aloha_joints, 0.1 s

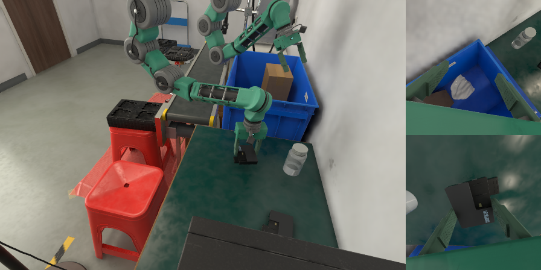R joints -9 -23 63 59 138 123 13, 443 -166 828, 0 0 -100, -73 -69 0, 73. L joints 0 -36 55 119 134 129 112, 413 236 1080, 57 0 -82, -30 -93 -21, 104. Torso joints 314. Base. Camera 713 -800 1440, -48 61 -62, 77 64 4
[0.003, -0.625, 0.960, 2.070, 2.337, 2.251, 1.955, 1.00, -0.154, -0.402, 1.099, 1.033, 2.403, 2.142, 0.229, 0.70, 0.314, 0.000, 0.000, 0.000]

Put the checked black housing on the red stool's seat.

[0.002, -0.625, 0.960, 2.070, 2.336, 2.251, 1.955, 1.00, -0.154, -0.402, 1.110, 1.031, 2.391, 2.161, 0.217, 0.61, 0.314, 0.000, 0.000, 0.000]
